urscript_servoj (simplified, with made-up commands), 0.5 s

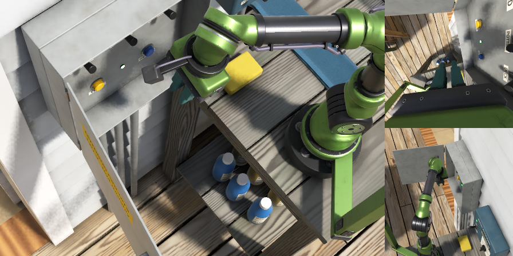R joints -6 -3 8 84 -37 109 118, 342 81 1267, 17 0 -99, 65 -75 11, 16. Camera 369 528 2262, -5 -36 -93, -99 -10 9
servoj([-0.1083, -0.0485, 0.1446, 1.4645, -0.6461, 1.8944, 2.0661])
rq_move(213)

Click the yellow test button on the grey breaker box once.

servoj([-0.1831, -0.0505, 0.2389, 1.5783, -0.8589, 1.6929, 2.1236])
rq_move(255)
